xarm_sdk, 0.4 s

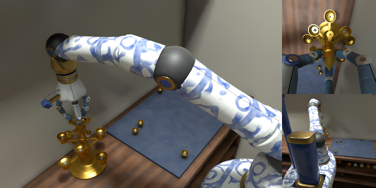R 638 184 241, 0 -1 -100, 91 -42 1, 33, tips 0 -25 146, 21 13 146, -21 12 147. Base. Camera 58 525 802, 53 -60 -60, -77 -64 -3
arm.set_servo_cartesian([637.8, 183.6, 241.5, 179.7, 0.3, 65.4])
arm.set_gripper_position(199)
arm.move_thumb(0.0, -24.6, 146.3)
arm.move_index(21.2, 12.6, 146.5)
arm.move_middle(-21.3, 12.2, 146.7)
base.move(0.0, 0.0, 0.0)

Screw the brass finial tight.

arm.set_servo_cartesian([638.0, 182.7, 241.9, 179.7, 0.3, 119.0])
arm.move_thumb(0.0, -24.7, 146.2)
arm.move_index(21.1, 12.5, 146.4)
arm.move_middle(-21.4, 12.2, 146.7)
base.move(0.0, -0.1, 0.0)
